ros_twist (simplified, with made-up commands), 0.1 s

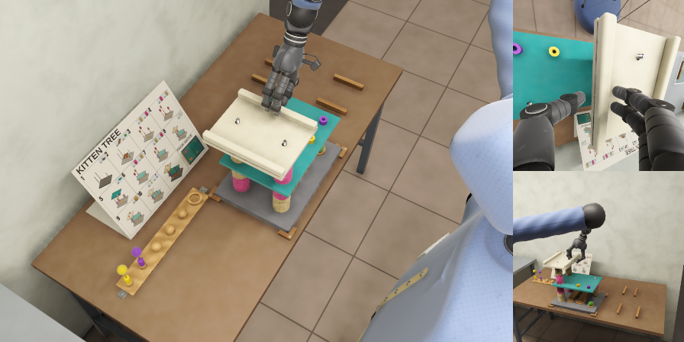R 723 -314 376, -8 42 -90, -14 89 43, 44, tips 0 -34 177, 15 33 178, -15 33 178. Base. Camera 112 474 1501, 37 -42 -83, -76 -65 -1

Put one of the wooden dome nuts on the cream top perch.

twist: {linear: {x: 0.037, y: -0.043, z: 0.167}, angular: {x: 0.00, y: 0.00, z: 0.00}}
gripper: {position: 0.054}
thumb: {thumb_x: 0.000, thumb_y: 0.000, thumb_z: 0.000}
index: {index_x: 0.000, index_y: 0.013, index_z: 0.000}
middle: {middle_x: 0.000, middle_y: 0.000, middle_z: 0.000}
cmd_vel: {linear: {x: 0.000, y: 0.000}, angular: {z: 0.00}}
